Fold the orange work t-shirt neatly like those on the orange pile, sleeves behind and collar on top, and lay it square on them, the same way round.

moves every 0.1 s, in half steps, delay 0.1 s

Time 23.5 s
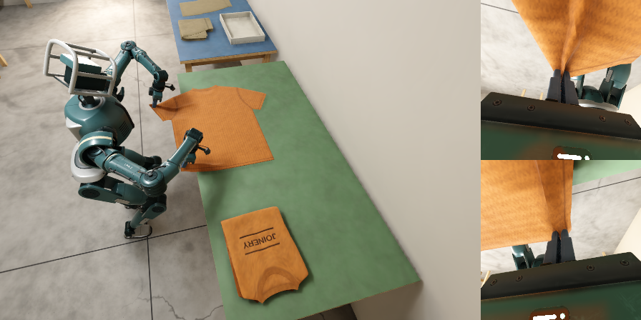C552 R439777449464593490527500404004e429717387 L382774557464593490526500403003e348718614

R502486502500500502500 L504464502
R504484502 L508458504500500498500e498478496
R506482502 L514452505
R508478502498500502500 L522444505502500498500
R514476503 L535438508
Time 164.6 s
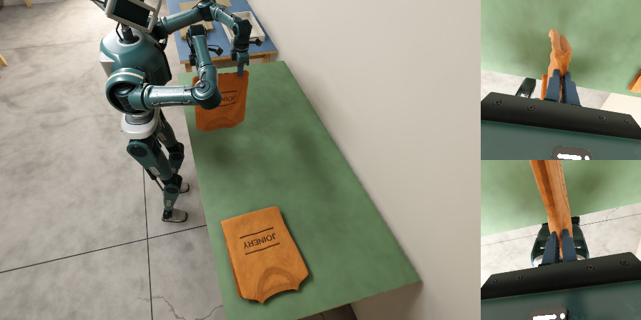C552 R465689508500600500526500404007e480649436 L509688522500600500526500403006e469644584

hold
hold
hold
hold
hold
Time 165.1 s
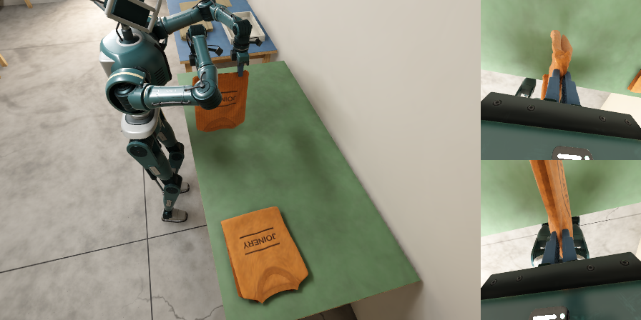C552 R465689508500600500526500404007e480649436 L509688522500600500526500403006e469644584

hold
hold
R504496492496500500500e496488496 L506496492498500498500
R507494484494500498500e491476488 L509494483496500498500
R509494477494500498500e489474485 L509492477494500498500
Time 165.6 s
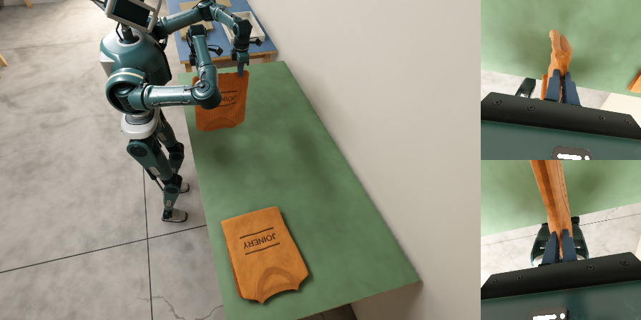C552 R466689507500600499527499404007e479648436 L509687521500600500526500403006e469644583

R509492475494500498500e489478485 L509492475492500498500
R511492473492500498500e487472483 L511492473492500498500
R512490471490500497500e485466481 L514492471492500496500
R514490467490502497500e485472481 L514490465490500497500
R516490461488500497500e483474479 L516490461488500497500
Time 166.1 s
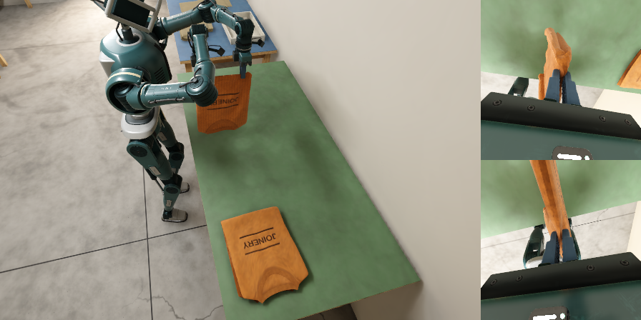C552 R469687500502600493526492404007e476641431 L512685514502600493526493404006e470644579

R518490457488500497500e479470477 L518490457488500497500
R519488453486500497500e475464475 L519490455488500497500
R521488449484500497500e473464475 L521490451486500495500
R523490447484500495500e471464476 L523490447484500495500
R525492445484500495500e473470475 L523490445484500495500
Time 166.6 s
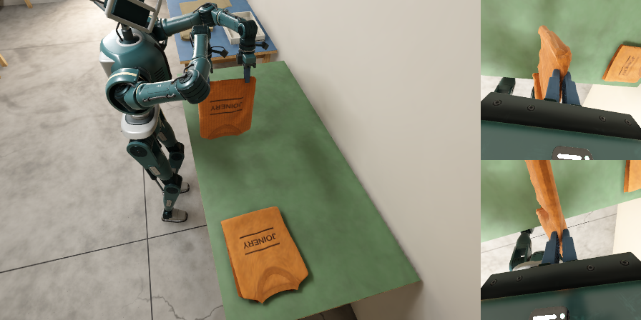C552 R474684488505598481526480405007e470633424 L517683502505598481525481405006e472645571

R525492443484500495500e471470478 L523492443484500495500
R523494443484500495500e467466482 L523498441482498495500
R523496443482500495500e467466484 L523500441482498495500
R523498445482500495500e475478485 L523498445484500495500
R523500445484500495500e479484487 L523498445484500495500
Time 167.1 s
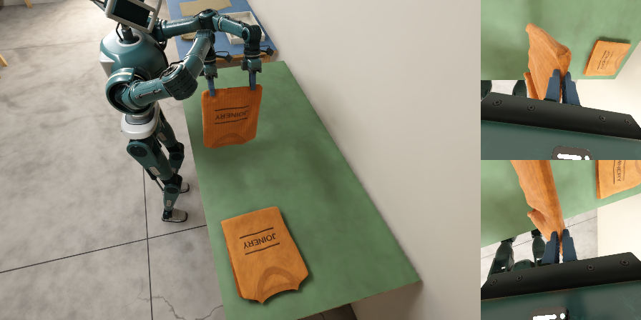C552 R480682473509594466525465410007e461624418 L524681487509594466525465410006e473648561

R523500447484500495500e477482489 L521500447484500495500
R519498451484502495500e483488489 L519500451484500495500
R518498457486502495500e489496489 L518500457486500495500
R516498461488500497500e488492493 L516500459488500497500
R514500463488500497500e482484497 L514500463488500497500
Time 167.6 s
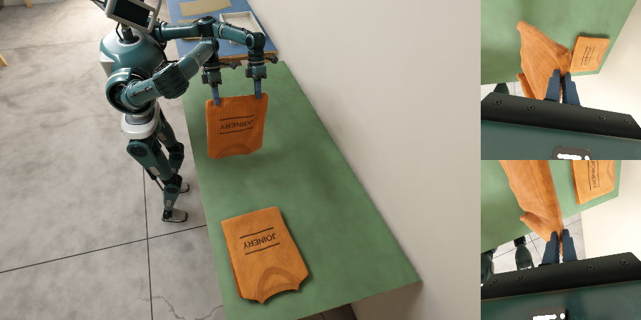C552 R486682459513588453523452415007e456621415 L529681473513588454523452415006e472651551

R514500467490500497500e486488497 L512500467490500497500
R510500471490500497500 L510500471490500497500
R511500475492500498500 L511500473492500498500
R509500477492500498500 L511500477492498498500
R507500480494500498500 L507500480494498498500
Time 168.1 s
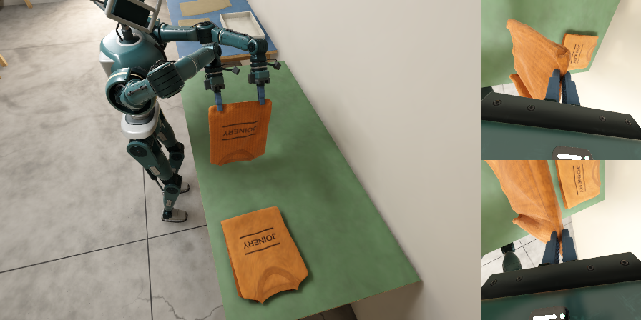C552 R489683450514583446522444420007e454619413 L533681464514583446522444420006e470653543

R503498490496500498500 L503500490496500498500
L502500496
hold
R500500500
hold
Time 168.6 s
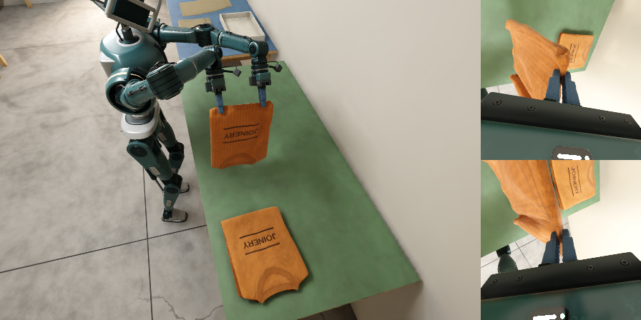C552 R490683448515581443521441422007e453620412 L534681462515581443521441422006e470654540

hold
hold
hold
hold
hold
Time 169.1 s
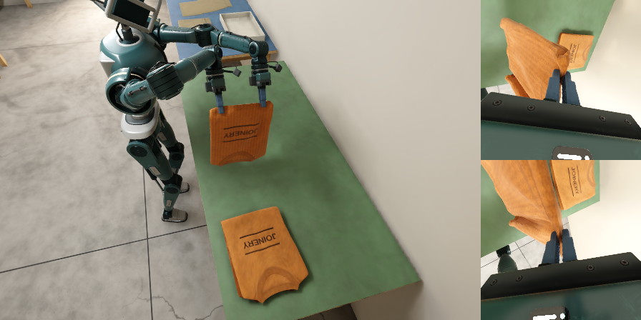C552 R490683448515581443521441422007e453620412 L534682462515581443521441422006e470654540

hold
hold
hold
hold
hold
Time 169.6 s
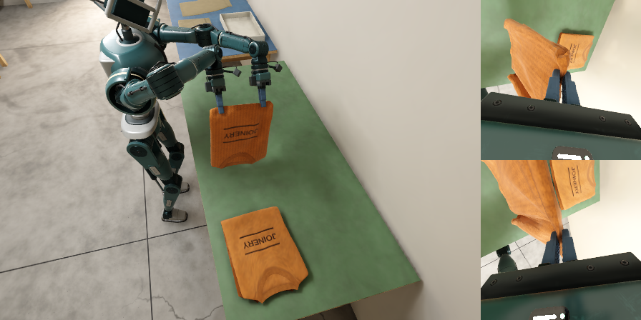C552 R490683448515581443521441422007e453620412 L534682462515581443521441422006e470654540

hold
hold
hold
hold
hold
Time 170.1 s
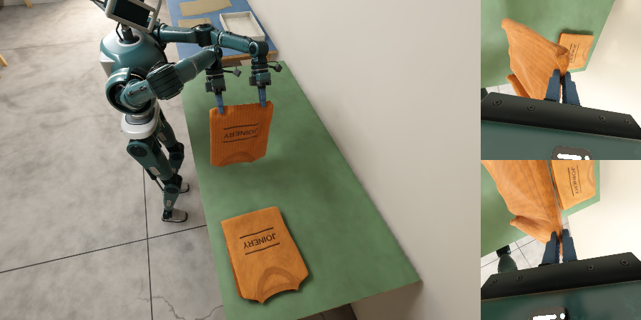C552 R490683448515581443521441422007e453620412 L534681462515581443521441422006e470654540

hold
hold
hold
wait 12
B500499500
B501496500
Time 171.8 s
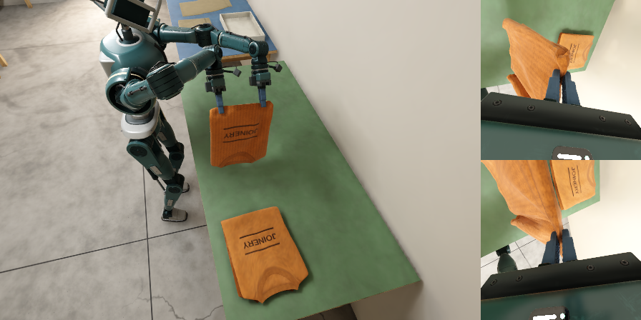C552 R490683448515581443521441422007e453620412 L534681462515581443521441422006e470654540

B501494500
B501492500
B502490500
B502487500
B502485500
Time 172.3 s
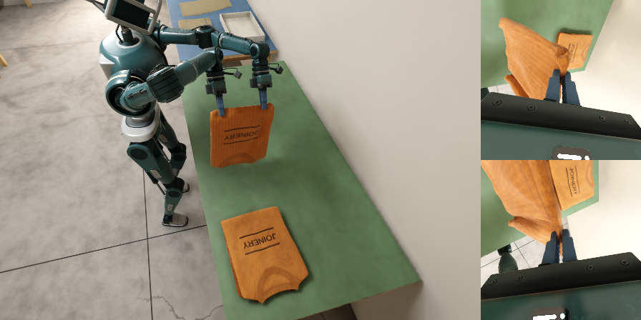C552 R491683444515581443521441422007e454620408 L535681458515581443521441422006e470654537

B503484500
B503482500
B503480500
B504477499
B504475499
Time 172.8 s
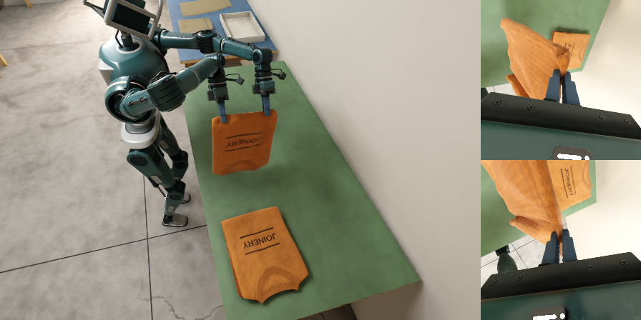C552 R493683434515581443521441422007e456620399 L537681448515581443521441422006e473654528

B504474500
B505473500
B505471500
B505469500
B505468500
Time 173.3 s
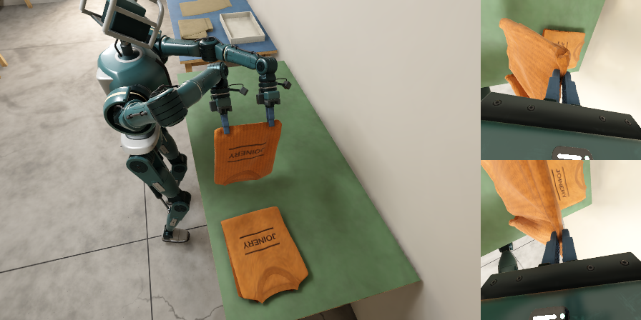C552 R497683419515581443521441422007e460620385 L541681433515581443521441422006e476654513

B506467500
B506466499
B506465499
B506463500
B506462500
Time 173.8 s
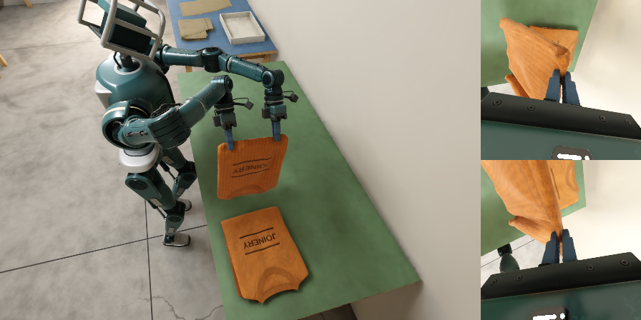C552 R501683400515581443521441422007e464620367 L545682414515581443521441422006e481654495

B506461500
B506461500
B507460500
B507460499
B506460499
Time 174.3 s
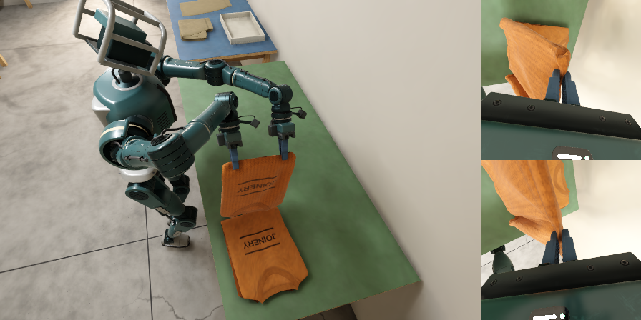C552 R506683379515581443521441422007e469620346 L550681393515581443521441422006e485654474

B506460500
B507460500
B507460500
B507460500
B506460499
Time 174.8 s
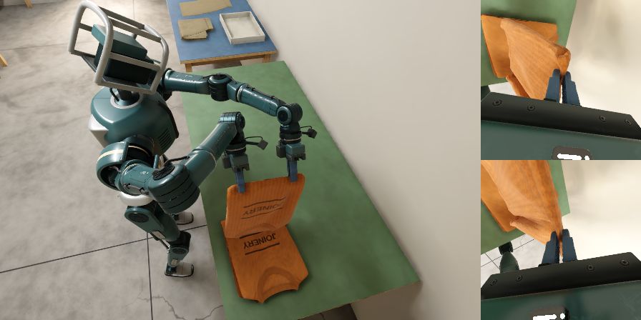C552 R511683357515581443521442422007e474620324 L555682371515581443521441422006e491654452

B506460499
B506462500
B507463500
B507463500
B506463500
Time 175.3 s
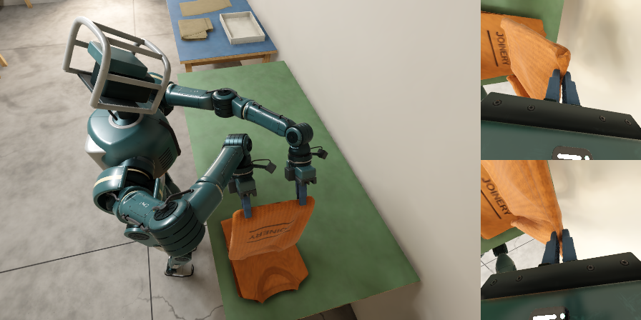C552 R516683336515581443521441422007e478620303 L560681350515581443521441422006e496654431

B505464500
B505466499
B506468499
B506469500
B505470500
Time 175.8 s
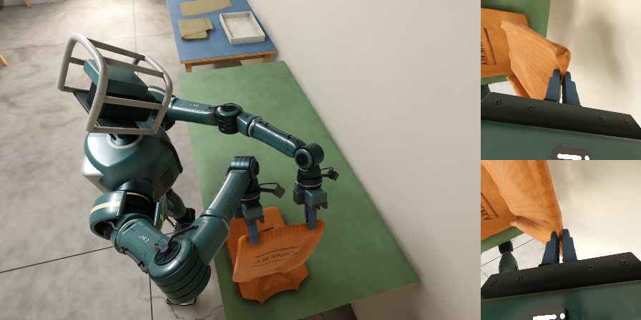C552 R520683317515581443520441422007e483620284 L564681331515581443521441422006e500654412

B504471500
B504473500
B504475500
B504476499
B504478499
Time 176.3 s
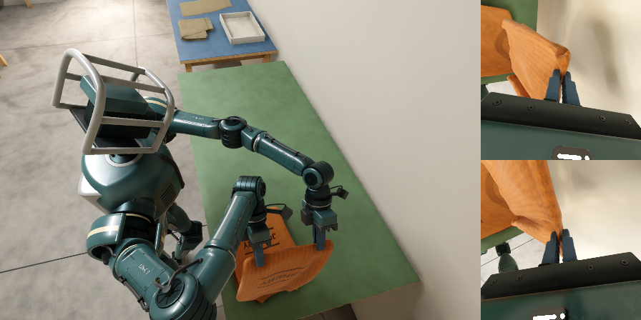C552 R523683303515581443520441422007e486620269 L567682316515581443521441422006e503654397

B503480500
B503483500
B503485500
B502487500
B502488500
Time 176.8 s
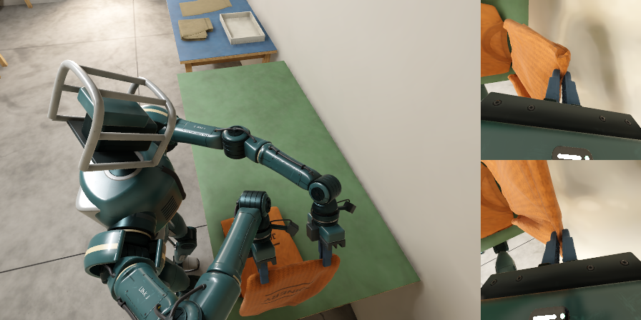C552 R526683293515581443520441422007e489620258 L569681307515581443521441422006e506654386

B502490500
B501493500
B500496500
B500498500
hold
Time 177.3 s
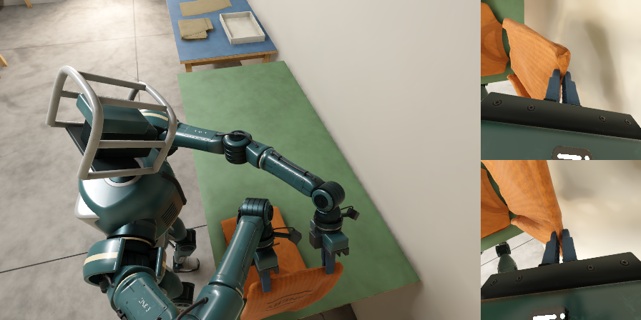C552 R526683289515581443520441421007e489620254 L570682302515581443521441422006e507654382

hold
hold
hold
hold
hold
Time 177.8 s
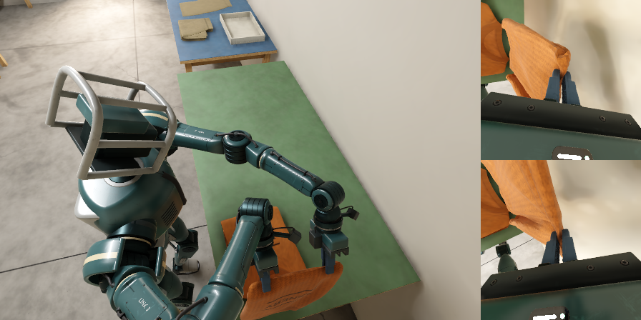C552 R526683289515581443520441422007e489620253 L570681302515581443521441422006e507654382

hold
hold
hold
hold
hold
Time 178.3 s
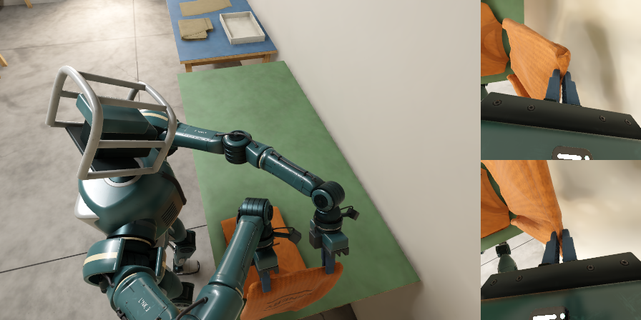C552 R526683289515581443520441422007e490620253 L570681302515581443521441422006e507654382

hold
hold
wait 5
R500502500 L500502500
R500510500 L500510500
R502518500 L500518502
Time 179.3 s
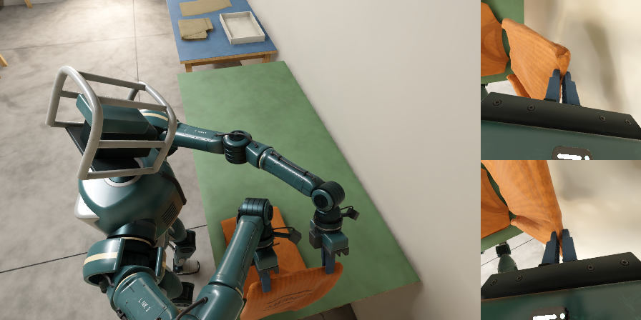C552 R526683289515581443520441422007e490620253 L570682302515581443521441422006e507654382

R502524502498500500500 L502522502498500500500
R502526502 L502524502
R502528502498498498500 L502526502498500498500
R502530500498498498500 L500530502496500498500
R502532502 L502530504
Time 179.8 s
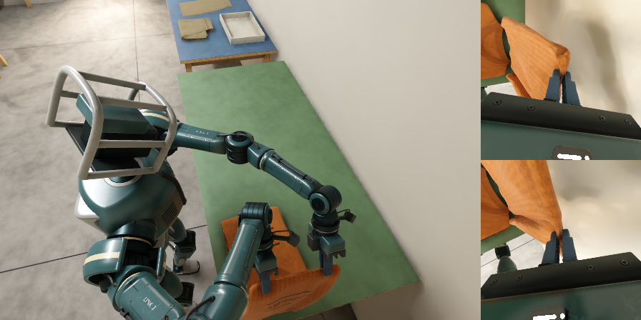C552 R527689289515580442521440422007e492622254 L571688303515580443521441422006e509658385

R502532502496500500500 L502532506498498500500
R502532502 L500532506498498498500
R500530508498498498500 L497530510498500498500
R495528522e518502527 L495526524
R490524537e522498541 L492524539498500500500
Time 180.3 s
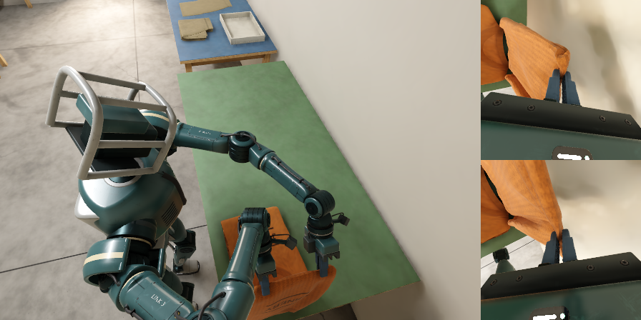C552 R527698290516579441521439424007e497625257 L571697304516579441521439424006e511664391

R487522549 L489522549
R487522553 L487522553e506510570
R487524549 L487522547e499506562
R486524543 L486520543
R486522541498500500500 L488520541498500500500
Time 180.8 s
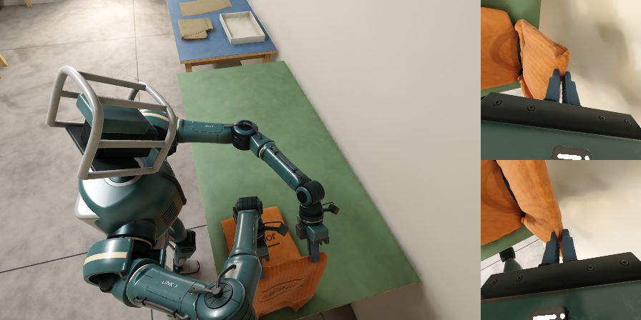C552 R524705302517579441521438424007e504626270 L568703317516579441521438424006e513667408

R488522539 L490522541
R490520537 L490522537
R492518533 L492518531
R492516529 L491516527
R491514525 L493514524498500500500
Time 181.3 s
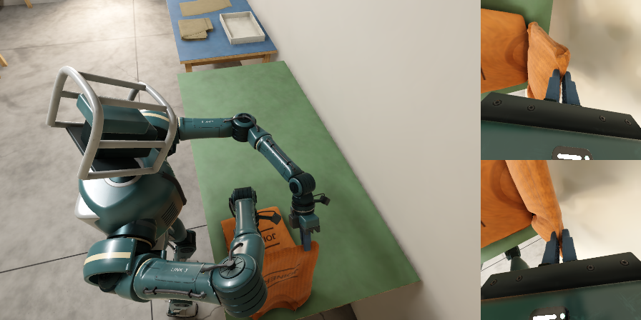C552 R522710312517578440521437425007e509629281 L565709327516578440521438425006e511671419

R493514520 L495512522
R493512518 L495510520
R495510516 L495508516
R495508514498500500500e503500524 L495508514
R497504510
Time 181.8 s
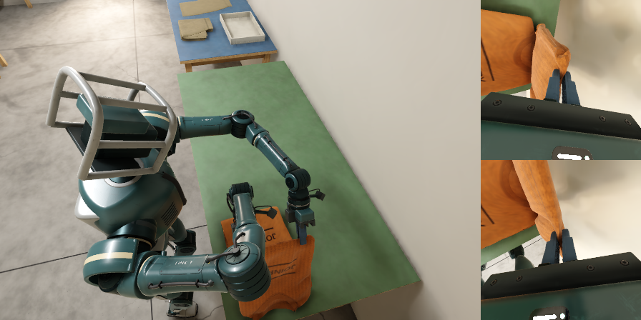C552 R520714318517578440521438425007e511632287 L563712333516578439521437425006e510673426

hold
L500500500
R500500498
hold
hold
